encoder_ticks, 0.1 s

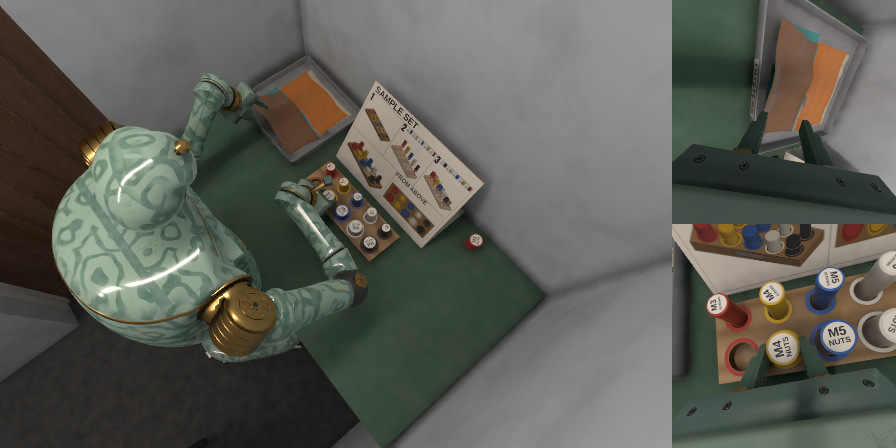R joints 51 17 -83 107 49 -113 -59, 444 -20 44, 57 -1 -82, -2 -100 1, 41. L joints 13 11 11 130 67 -135 135, 445 313 139, 52 -3 -85, 85 -8 52, 45. Torso joints 345. Base. Camera 149 -416 1164, 21 26 -94, 76 -66 -1
2632,2236,1107,3261,2604,765,1373,41,2192,2174,2172,3528,2814,513,3589,45,345,0,0,2048

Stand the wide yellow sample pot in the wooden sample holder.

2633,2236,1107,3260,2603,767,1373,51,2192,2174,2172,3529,2814,514,3589,45,345,0,0,2048
